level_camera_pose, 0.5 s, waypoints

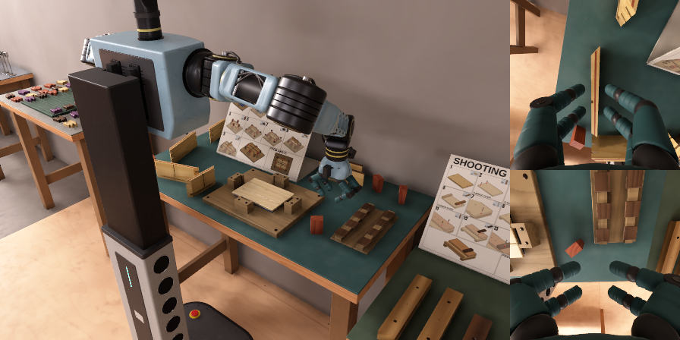R 196 633 951, -1 100 1, 74 1 -67, 32, tips 19 -24 109, 19 24 110, -19 24 109, -19 -25 109. L -325 669 1573, 0 100 0, 92 0 -40, 26, tips 19 21 131, 19 -21 131, -19 -21 131, -19 21 131. Base. Camera 781, -2 49 87, 100 4 0
R549658488499600501574501433032t500500500i500500500m500500500r500500500 L419667643500600500592500460026t500500500i500500500m500500500r500500500 B500500500

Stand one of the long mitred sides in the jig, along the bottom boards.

R550658487500600500576500435032 L419680643499600500591501460026
